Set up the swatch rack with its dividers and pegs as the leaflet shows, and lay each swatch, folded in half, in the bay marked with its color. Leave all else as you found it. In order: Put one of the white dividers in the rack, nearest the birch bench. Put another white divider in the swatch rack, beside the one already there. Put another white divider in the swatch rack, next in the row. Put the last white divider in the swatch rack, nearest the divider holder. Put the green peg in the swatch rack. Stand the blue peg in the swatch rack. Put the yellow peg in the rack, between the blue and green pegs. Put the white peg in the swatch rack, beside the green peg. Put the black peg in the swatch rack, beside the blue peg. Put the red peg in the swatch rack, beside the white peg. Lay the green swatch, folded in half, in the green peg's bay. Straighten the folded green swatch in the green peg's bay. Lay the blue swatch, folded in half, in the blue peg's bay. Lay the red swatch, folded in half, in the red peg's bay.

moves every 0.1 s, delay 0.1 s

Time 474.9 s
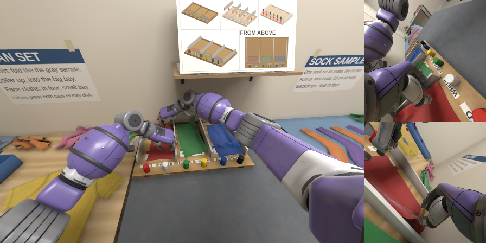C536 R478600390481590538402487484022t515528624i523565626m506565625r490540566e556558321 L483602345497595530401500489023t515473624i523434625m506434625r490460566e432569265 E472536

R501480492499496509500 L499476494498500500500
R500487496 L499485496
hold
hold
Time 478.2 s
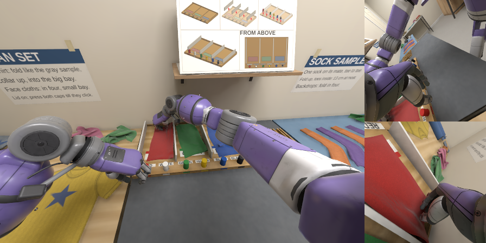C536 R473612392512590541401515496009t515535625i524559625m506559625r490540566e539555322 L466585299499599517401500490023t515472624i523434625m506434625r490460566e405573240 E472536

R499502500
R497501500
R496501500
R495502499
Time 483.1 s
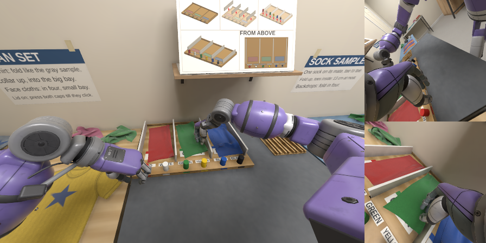C536 R524607360502599484457515589009t515535625i524559626m506559625r490540566e596552304 L466585299499599517401500490023t515472624i523434625m506434625r490460566e405573240 E472536

hold
R500500500
hold
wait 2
R500506500
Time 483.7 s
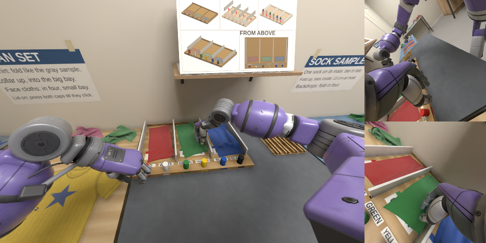C536 R523607360502599485456515589009t515535625i524559626m506559625r490540566e596552304 L466585299499599517401500490023t515472624i523434625m506434625r490460566e405573240 E472536

R500512500
R500514500
R500512500
R500508499
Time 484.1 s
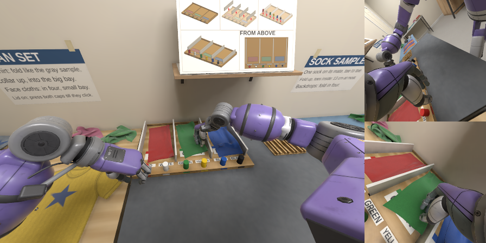C536 R524612360502599485456515589009t515535625i524559626m506559625r490540566e596553304 L466585299499599517401500490023t515472624i523434625m506434625r490460566e405573240 E472536

hold
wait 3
R500501500
hold
R500501500
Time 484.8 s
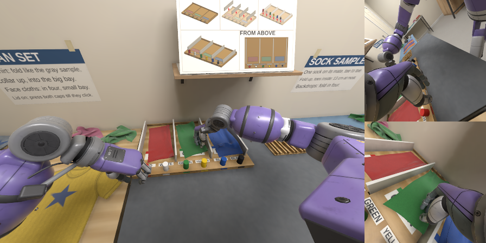C536 R523613360502599485456515589009t515535625i524559626m506559625r490540566e596554304 L466585299499599517401500490023t515472624i523434625m506434625r490460566e405573240 E472536

R500502499
R499502497
R499501496
R500501496
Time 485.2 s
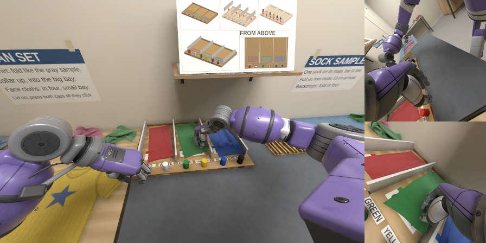C536 R523614359502599485456515589009t515535625i524559626m506559625r490540566e596554303 L466585299499599517401500490023t515472624i523434625m506434625r490460566e405573240 E472536

R500502496i500500499
R499502495m500501500
R499501495
R500501495
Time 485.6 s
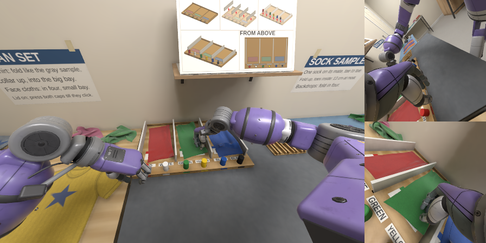C536 R523614357502599485456514589009t515535625i524559625m506558625r490540566e597554303 L466585299499599517401500490023t515472624i523434625m506434625r490460566e405573240 E472536

R500501495
R499501495
Ri500499501
R500501499
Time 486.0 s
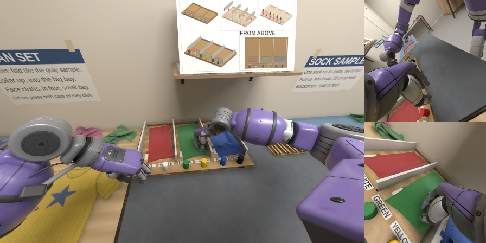C536 R523614355502599485456514589009t515535625i524559625m506559625r490540566e597554302 L466585299499599517401500490023t515472624i523434625m506434625r490460566e405573240 E472536

hold
Rm500501501
hold
Ri499501500
Rm500502501
R500495500
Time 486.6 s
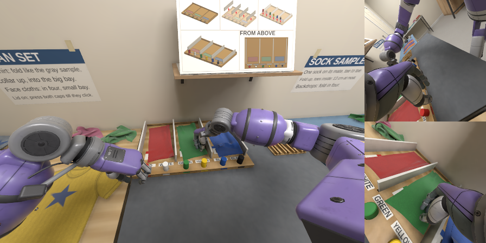C536 R523614355502599485456514589009t515535625i523558626m506559625r490540566e597554302 L466585299499599517401500490023t515472624i523434625m506434625r490460566e405573240 E472536

R500486499i500501500
R501479498501499501500i501500500m500500499
R501478497502497501500m500499499
R502478497504496501500
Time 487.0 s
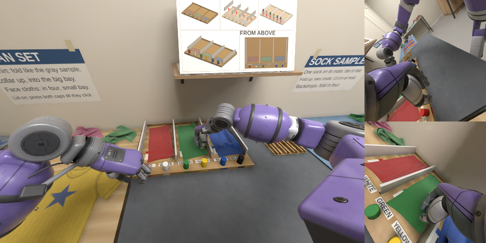C536 R523608354501599486455513588010t515535625i523559626m506560625r490540566e599552302 L466585299499599517401500490023t515472624i523434625m506434625r490460566e406573240 E472536

R502480496506495501500
R502487497505496501500
R501494499
hold
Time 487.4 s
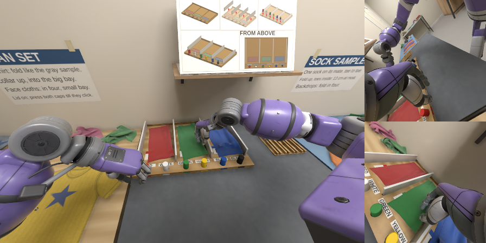C536 R524600353501600493450507586009t515535625i524559626m506559625r490540566e602547300 L466585299499599517401500490023t515472624i523434625m506434625r490460566e405573240 E472536

hold
hold
R508496496501496501500t500495499i500505499m500504500 L500500498t500505500i500494500m500494500
R516492492503493501500t500490499i500510499m500510500 L499499496t500511500i500489500m500489500
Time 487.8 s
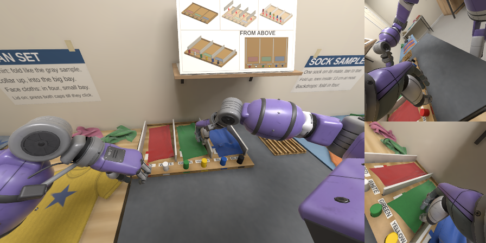C536 R524600353501600493449506586010t515535625i524559626m506560625r490540566e602547300 L466585299499599517401500490023t515473624i523434625m506434625r490460566e405573240 E472536

R520489490503492501500t500485500i500515500m500515500 L499499495t500516500i500484500m500484500
R519489489503491500500t500482500i500517500m500517500 L498500495t500518500i500483500m500483500
R519490490503491500500t500482500i500518500m500517500 L498500496500500501500t500518500i500482500m500482500
R520491490503492501500t500482500i500518500m500517500 L499499496t500518500i500485500m500482500
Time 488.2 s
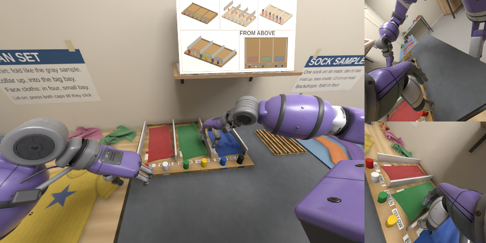C536 R532596349501600498439502579045t515517624i524577625m506577625r490540566e610538293 L465585297498599517401500490061t515491625i523415626m507415626r490460566e405573239 E472536

R525493489501491501500t500482500i500518500m500518500 L499499495t500518499i500486500m500482500
R529494488500491500500t501485500i500514501m500518500 L498499494t500513498i500490499m500487499
R532494488500491500500t500485498i500512500m500515500 L497499494i500493499
R532495488499491500500 L497499494i500497499
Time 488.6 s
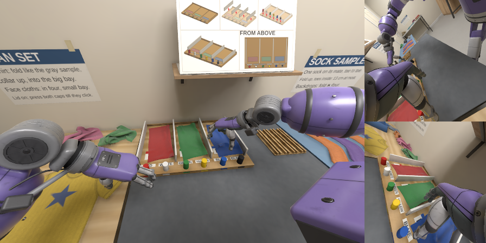C536 R543592344500600500429500570089t515496625i524600626m506600625r490540566e615524283 L464584295498598517401500490096t515511623i524398626m507395625r490460566e404573237 E472536

R532494488500491500500t500494499i500505499m500504500e506481476 L497499494
R530494488500491500500 L497499494i500497499
R531494488500491500500 L497499494
R531495487499491500500 L497500494
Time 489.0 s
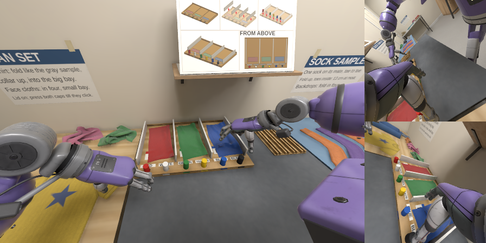C536 R557590339500600501420500560096t515488623i524605624m506606625r490540566e618515272 L463584292498598517401499490096t515512623i524395624m507393625r490460566e402573235 E472536

R530495487499490500500 L497500494
R532495488500490500500 L497499494
R532496488500491500500 L498499494
R531497487499493500500 L498499494
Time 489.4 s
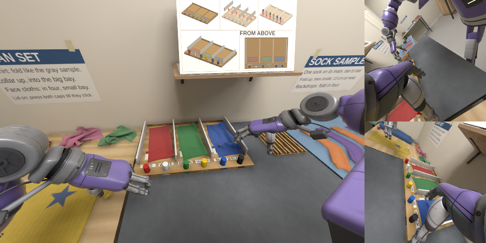C536 R571588333499600501412499548096t515488623i524606624m506606625r490540566e621514262 L462583290498598517401500490096t515512623i524394624m507393625r490460566e401572232 E472536

R530498487499493499500 L497499494
R531498488500493499500 L497499494
R531498488500493500500 L497499494
R532498488499493500500 L497499494
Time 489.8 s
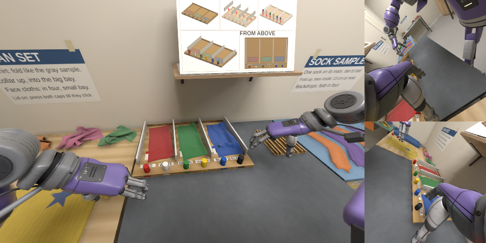C536 R585586327499600501408499538096t515488623i524606624m506606625r490540566e622515254 L461583287498598517401499490096t515512623i524394624m507393625r490460566e400572230 E472536

R531498488499493499500 L498499494
R531499487500493499500 L497499494
R531498488500494500500 L497499494
R529498489499494500500 L497499495
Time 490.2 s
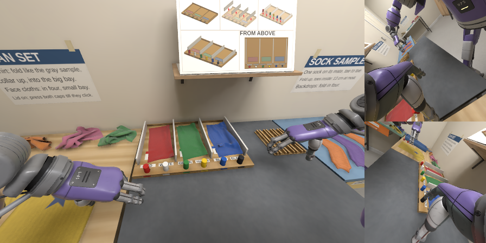C536 R598586322500600500404499528096t515488623i524606624m506606625r490540566e623516249 L459583284498598517401499490096t515512623i524394624m507393625r490460566e398572227 E472536

R518499493 L499500497
hold
hold
hold
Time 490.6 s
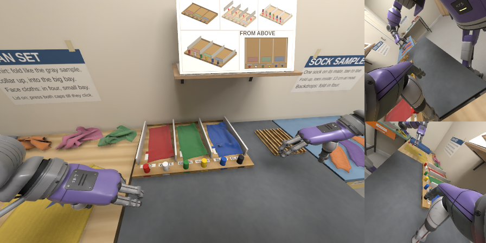C536 R605585319499600500403499524096t515488623i524606624m506606625r490540566e623517248 L459582283498599517401499490096t515512623i524394624m507393625r490460566e398572226 E472536

hold
hold
hold
hold
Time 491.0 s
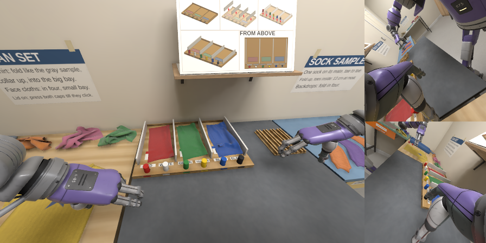C536 R605585319500600500403500524096t515488623i524606624m506606625r490540566e623517248 L459582283498599517401499490096t515512623i524394624m507393625r490460566e398572226 E472536

hold
hold
hold
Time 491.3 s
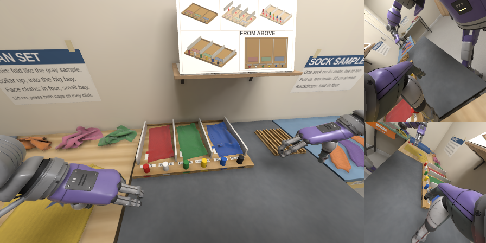C536 R605585319500600500403500524096t515488623i524606624m506606625r490540566e623517248 L459582283498599517401499490096t515512623i524394624m507393625r490460566e398572226 E472536

hold
hold
hold
hold
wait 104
done
